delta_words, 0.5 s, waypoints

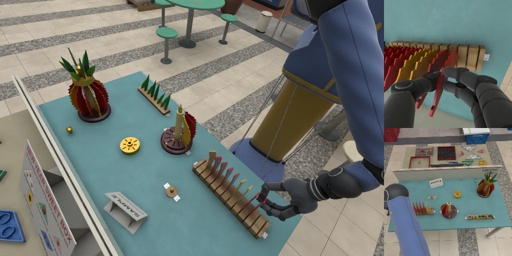R 355 653 231, -40 91 8, 57 31 -76, 0, tips 0 -20 177, 15 1 170, -15 0 170. Base. Camera 813, 10 76 65, 99 -13 0

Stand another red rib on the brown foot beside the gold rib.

R up 70 cw 1t500511496i500493496m500492496 B500500500
